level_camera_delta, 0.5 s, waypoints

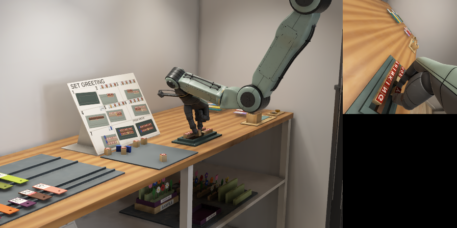R 118 516 2194, 17 98 -11, 58 -1 82, 6, tips 20 37 149, 21 72 150, 8 53 78, -13 51 69. Base. Camera 1419, 0 20 98, 100 -1 0

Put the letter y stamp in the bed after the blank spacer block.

R501508499509500514494t500506499i501494498m500500500r500500500 B500500500
